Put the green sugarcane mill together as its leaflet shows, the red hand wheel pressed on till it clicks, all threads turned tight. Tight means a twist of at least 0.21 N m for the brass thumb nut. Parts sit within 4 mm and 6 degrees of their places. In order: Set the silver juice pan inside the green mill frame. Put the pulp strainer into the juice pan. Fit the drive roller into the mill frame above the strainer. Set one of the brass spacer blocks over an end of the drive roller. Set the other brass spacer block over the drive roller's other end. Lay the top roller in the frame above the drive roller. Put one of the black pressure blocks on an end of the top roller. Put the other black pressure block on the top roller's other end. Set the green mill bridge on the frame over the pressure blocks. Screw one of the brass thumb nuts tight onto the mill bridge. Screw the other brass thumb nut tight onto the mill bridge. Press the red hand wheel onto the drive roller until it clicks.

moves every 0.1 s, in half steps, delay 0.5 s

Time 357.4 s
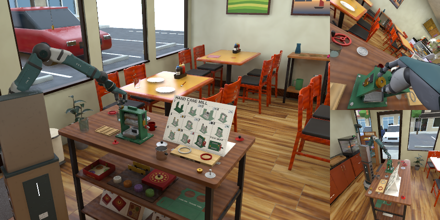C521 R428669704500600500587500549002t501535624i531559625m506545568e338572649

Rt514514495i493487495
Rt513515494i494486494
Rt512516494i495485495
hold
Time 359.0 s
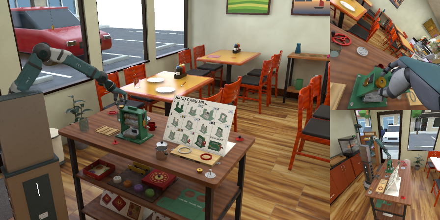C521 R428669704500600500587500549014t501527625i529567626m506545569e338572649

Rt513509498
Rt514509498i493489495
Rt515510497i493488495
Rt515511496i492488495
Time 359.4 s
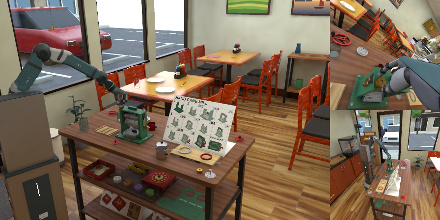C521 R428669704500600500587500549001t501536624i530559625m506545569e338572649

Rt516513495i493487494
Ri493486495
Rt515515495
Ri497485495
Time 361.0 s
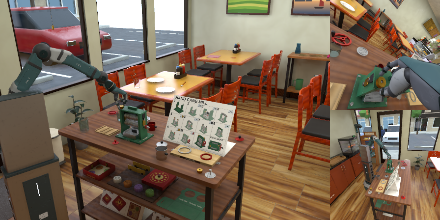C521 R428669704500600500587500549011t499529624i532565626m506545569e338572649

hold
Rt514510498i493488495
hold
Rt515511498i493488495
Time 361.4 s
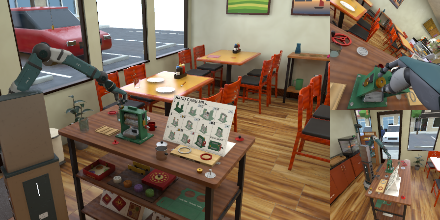C521 R428669704500600500587500549003t501535624i530560626m506545569e338572649

Rt516512497
hold
Ri496487495
Rt504496501i500502500
Rt503494501i502505500
Rt502494501
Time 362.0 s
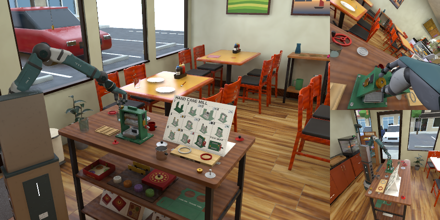C521 R428669704500600500587500549006t502533624i525563626m506545569e338572649

Rt498497500i504502500
Rt495501500i505499500
Rt493504500i507496500
Rt493505500i505495500
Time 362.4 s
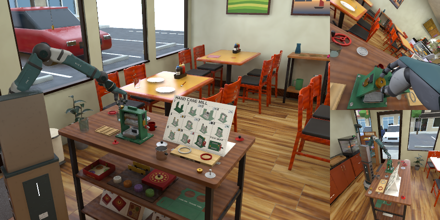C521 R428669704500600500587500549011t505530624i524566626m506545569e338572649

Rt499507500i501493499
Rt507512499i495489497
Rt513516498i491485495
Rt515510499
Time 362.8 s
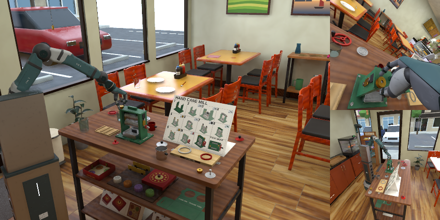C521 R428669704500600500587500549013t501528624i530567626m506545569e338572649

Ri493488496
Ri494488496
hold
hold
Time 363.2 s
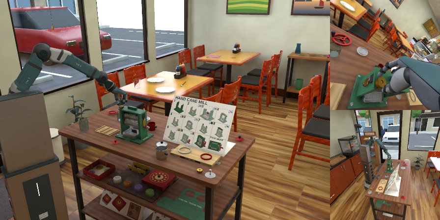C521 R428669704500600500587500549002t500536624i531560625m506545569e338572649

Rt514510499i493489496
Rt514510498
Rt515510498
hold
Rt503499501i500501500
Rt501497501i502503500
Rt500496501i503504500
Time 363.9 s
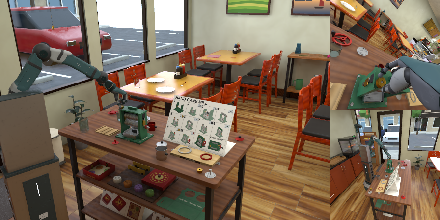C521 R428669704500600500587500549003t500534624i528561625m506545569e338572649

Ri503502500
Rt497500500i503500500
Rt497502500i503498500
Rt497503500i503498500
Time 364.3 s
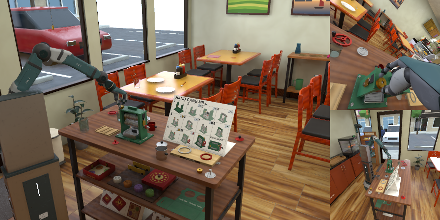C521 R428669704500600500587500549008t501531624i528564626m506545569e338572649

Rt500504500i501496500
Rt505508499i496492498
Rt511513498i492486496
Rt513515498i491485495
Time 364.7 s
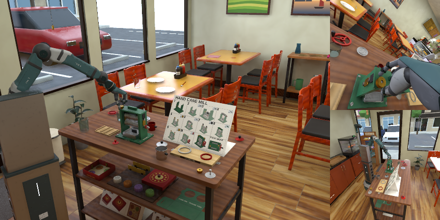C521 R428669704500600500587500549010t498530624i532565626m506545569e338572649

Rt514509499i493488496
hold
hold
hold
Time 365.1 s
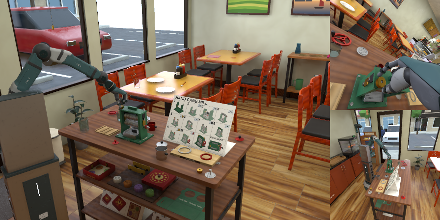C521 R428669704500600500587500549002t500536624i531560625m506545569e338572649

Ri494489496
hold
Rt514509499
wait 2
Rt500498501i501502500
Rt498496501i503504500
Ri503504500
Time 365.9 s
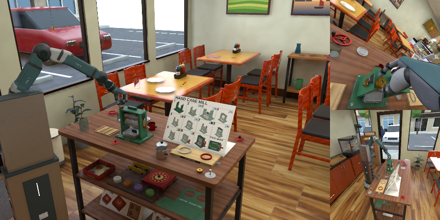C521 R428669704500600500587500549003t500535623i529560625m506545569e338572649

Rt499498500i503502500
Ri502500500
Rt499501500i502499500
Rt499502500i500498500
Rt503505500i498495499
Rt509511499i493489497
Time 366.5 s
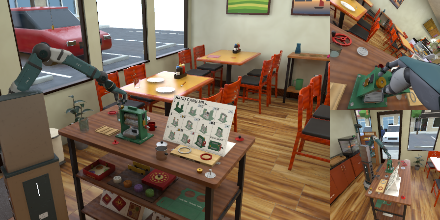C521 R428669704500600500587500549008t498531624i531564626m506545569e338572649

Rt513515498i491485495
Rt514509499i492488496
hold
hold
Ri495489496
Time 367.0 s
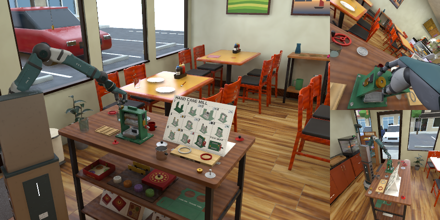C521 R428669704500600500587500549004t499534624i532561625m506545569e338572649

hold
hold
hold
hold
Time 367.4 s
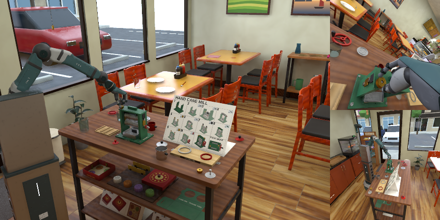C521 R428669704500600500587500549003t500535624i529560625m506545569e338572649

Rt514509499
Rt511513498i495487496
Rt505506500i498493498
Rt499498501i503501500
Rt498495501i504504500
Rt502493500i500506500
Rt508492500i493508500
Rt514492500i487508500
Rt514494500i486506500
Rt499501500i500499500m500500501
Rt503498500i496500500m500499504
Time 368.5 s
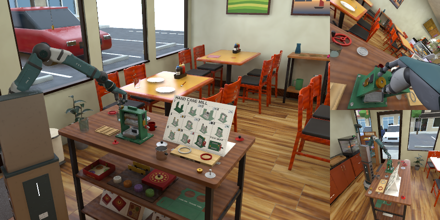C521 R428669704500600500587500549008t498531624i532564625m506545569e338572649

Rt503498500i496500500m500499505
Rt506507500i494499500
Rt503506500i497496500
Ri499495500
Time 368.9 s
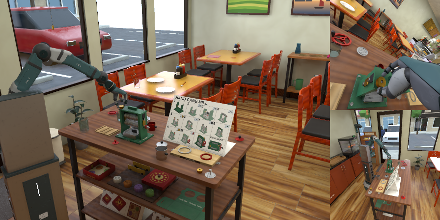C521 R428669704500600500587500549019t512524624i519571625m506545569e338572649

Rt501501500i500499500
Rt501507498i501494498m500500499
Rt502513497i502488497m500500497
Rt502518495i502484496
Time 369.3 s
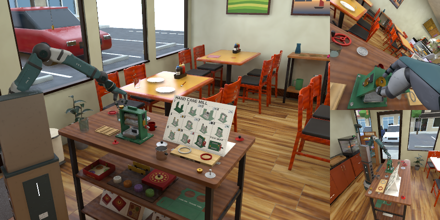C521 R428669704500600500587500549014t514527625i515570626m506544574e338572649

Rt502517495m500500497
Ri502485496m500500497
Rm500500497
Rm500500497
hold
Rm500500497
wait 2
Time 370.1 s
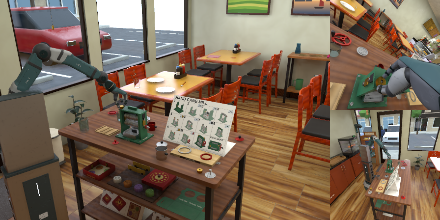C521 R428669704500600500587500549012t514529624i515568625m506544570e338572649

Rm500500497
hold
hold
Rm500501499
hold
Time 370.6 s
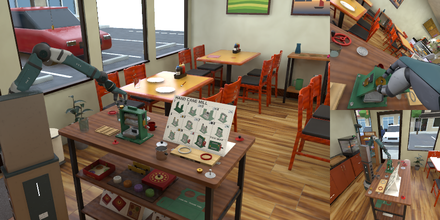C521 R428669704500600500587500549012t514529624i515568625m506544566e338572649

hold
Rt501510498i501490498m500499501
Rt500497500i500503500m500499502
Rt499495500i502505500m500499503
Rt493497500i507503500m500500503
Rt487502500i512498500m500500503
Rt484507500i515493500
Rt489509500i511492500m500500502
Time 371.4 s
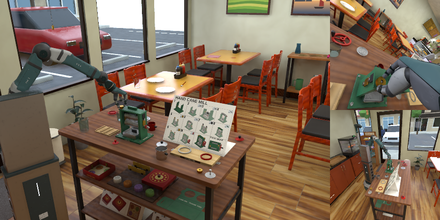C521 R428669704500600500587500549013t514528625i515568626m506544564e338572649

Rt498511500i503490499
Rt508515499i494487497
Rt513517498i491484495m500500501
Rt514510499i493488496
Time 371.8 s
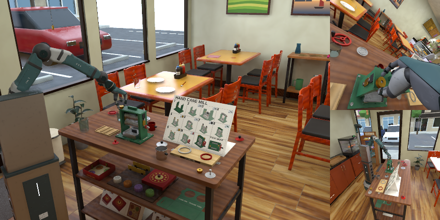C521 R428669704500600500587500549014t502527625i527569626m506544567e338572649

Ri494489496
Rt515509499i493489496m500500501
Rt516510497
Rt517511497i492488495
